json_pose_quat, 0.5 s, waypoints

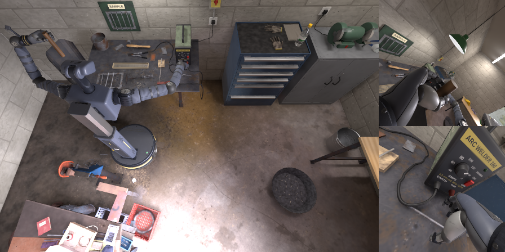R 635 -545 853, 0 0 -100, 99 -12 0, 55, tips 15 -1 124, 15 94 126, 6 44 75, -10 40 66, -22 39 59. L 332 313 1419, -29 -96 0, -96 29 0, 21, tips 15 -28 124, 21 -65 125, 4 -65 125, -13 -65 122, -27 -61 109. Base. Camera -596 -772 2280, 41 6 -91, 12 -99 -1
{"right": {"position": [0.635, -0.545, 0.853], "rotation": [0.001, 0.749, 0.663, 0.002], "gripper": 0.055, "thumb": [0.015, -0.001, 0.124], "index": [0.015, 0.094, 0.126], "middle": [0.006, 0.044, 0.075], "ring": [-0.010, 0.040, 0.066], "little": [-0.022, 0.039, 0.059]}, "left": {"position": [0.332, 0.313, 1.419], "rotation": [0.566, 0.423, -0.568, 0.422], "gripper": 0.021, "thumb": [0.015, -0.028, 0.124], "index": [0.021, -0.065, 0.125], "middle": [0.004, -0.065, 0.125], "ring": [-0.013, -0.065, 0.122], "little": [-0.027, -0.061, 0.109]}, "base": [0.000, 0.000, 0.000]}

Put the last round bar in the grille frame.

{"right": {"position": [0.635, -0.544, 0.849], "gripper": 0.021, "thumb": [0.017, 0.024, 0.106], "index": [0.017, 0.071, 0.108], "middle": [0.006, 0.044, 0.074], "ring": [-0.010, 0.041, 0.066], "little": [-0.021, 0.040, 0.059]}, "left": {"position": [0.331, 0.312, 1.420], "gripper": 0.006, "thumb": [0.020, -0.064, 0.108], "index": [0.020, -0.044, 0.117], "middle": [0.004, -0.054, 0.121], "ring": [-0.012, -0.060, 0.121], "little": [-0.027, -0.062, 0.109]}}
